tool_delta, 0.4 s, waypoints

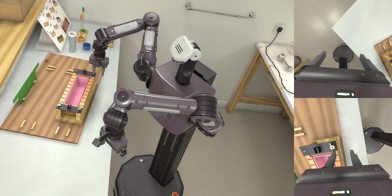R -111 1131 1339, 0 100 0, 98 0 -20, 45. L 20 953 646, 0 100 0, -69 0 73, 110. Base. Camera 1280, 12 69 71, 99 -17 0

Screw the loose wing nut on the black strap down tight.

R518465517500500500500 L500501500 B500500500
